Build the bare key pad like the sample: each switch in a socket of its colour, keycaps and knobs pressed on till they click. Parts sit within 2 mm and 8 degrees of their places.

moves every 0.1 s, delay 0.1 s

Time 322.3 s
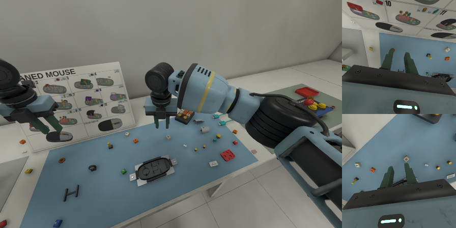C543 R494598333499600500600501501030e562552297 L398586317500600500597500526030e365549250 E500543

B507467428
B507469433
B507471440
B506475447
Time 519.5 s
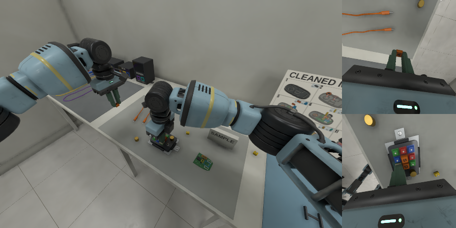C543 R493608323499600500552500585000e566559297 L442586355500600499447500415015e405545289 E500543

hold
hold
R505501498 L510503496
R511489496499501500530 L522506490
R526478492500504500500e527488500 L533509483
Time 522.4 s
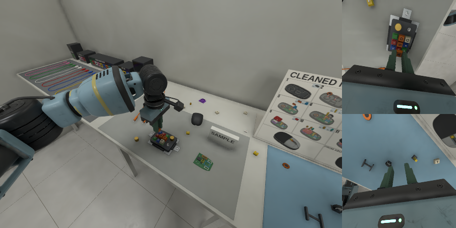C543 R638599271499600500595501532030e647538194 L489598330500600499447499415015e421553294 E500543

R554500469500508499500e491496476
R554500469500508499500e493500482
R554500470500508499500
R555500470500508499500
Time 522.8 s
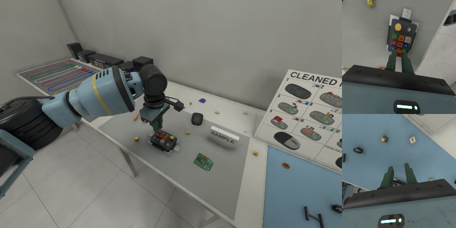C543 R659598259499600500598501521030e643535183 L489598330500600499447499415015e422553294 E500543

R553500470500508500500
R547500473500508500500
R541500477499507499500e502503504
R531500483499506499500e503505505
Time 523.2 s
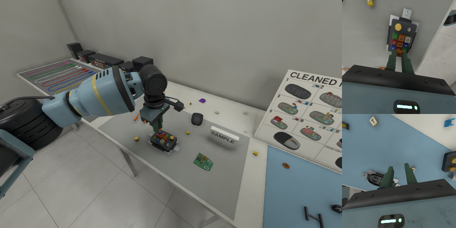C543 R685599244499600500600501508030e642534181 L489598330500600499447500415015e421553294 E500543

R523500488500505499500
R512500494
hold
hold
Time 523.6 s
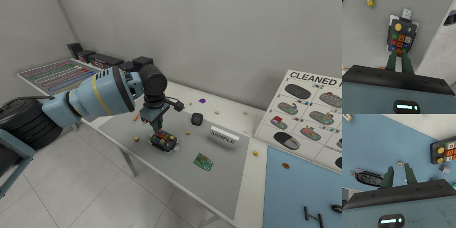C543 R695599239499600500600501501030e643536183 L489598330500600499447500415015e421553294 E500543

hold
R500500500500501500500
hold
hold
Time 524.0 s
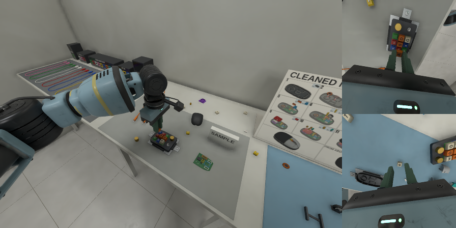C543 R695599239500600500600500500030e643536183 L489598330500600499447499415015e422553294 E500543

R500504497500484500500 L497512501500499500500
R499508493500468500500 L495522502
R499511492500462500500 L497519501500499500500
R499513493500462499500 L499510501
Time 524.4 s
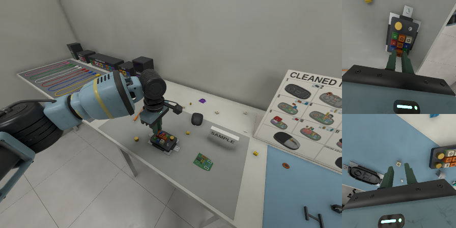C543 R695601237499600500597501524030e642536182 L488603331500600499448499415015e421555294 E500543

R499516494500462499500
R499518494500462500500e499509496
R499521496500463500500
R500522497500465500500
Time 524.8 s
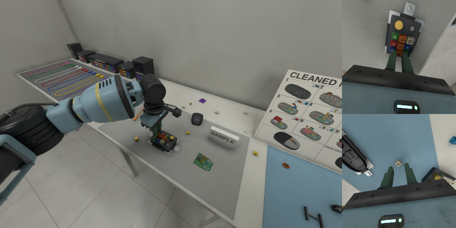C543 R695606235500600500573501568030e642538180 L488606331500600500448500415015e421557294 E500543

R500521498500478500500
R500518499
R500511500
hold
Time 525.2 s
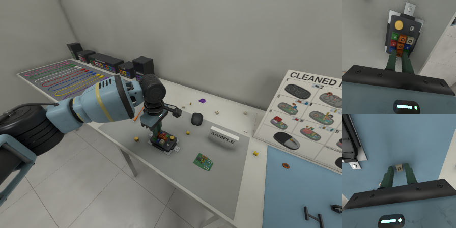C543 R694616234499600499540501591030e642541181 L488606331500600500448500415015e421557294 E500543

R500504500500500500500
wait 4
L501500500
L502500500
hold
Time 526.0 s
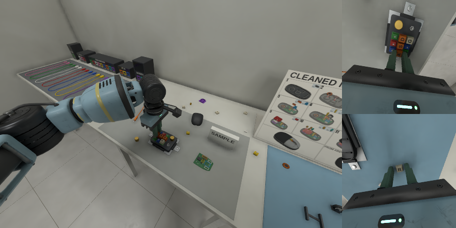C543 R695616234500600499540501592030e643540181 L488606331500600500448500415015e421557294 E500543

hold
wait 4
R500499501501500500497 L500500500
R500495501 L499500500501500501500
R500494501
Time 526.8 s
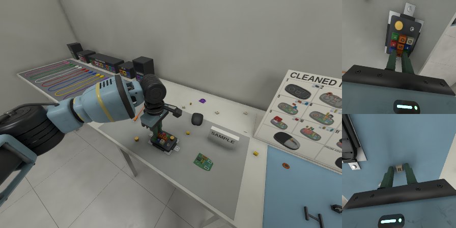C543 R694616234500600499540501592027e642540181 L488606331500600500448500415015e421557294 E500543

R500496500500501500497
R500499500
R500500500500500500500
R500500500500500500497
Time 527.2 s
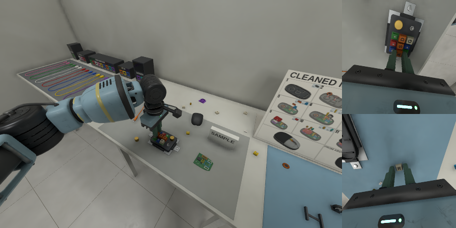C543 R694615234500600500541501591024e642540180 L488606331499600500448500415015e421557294 E500543

hold
R500500500500500500497
hold
R500500500500500500497
